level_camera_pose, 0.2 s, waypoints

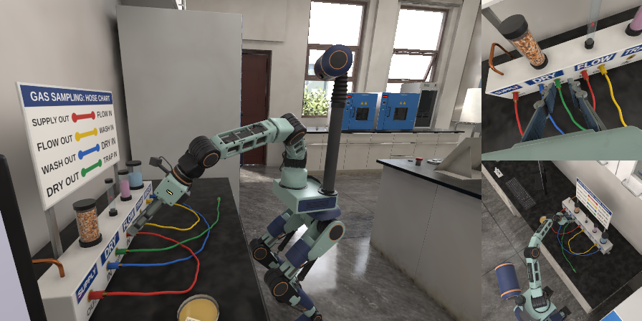R -284 336 570, -68 73 -7, -10 1 100, 32. Base. Camera 456, 0 25 97, 100 -2 0
R429584392432573493490501600032 B500500500

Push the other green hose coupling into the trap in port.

R434584403433574503506501600032
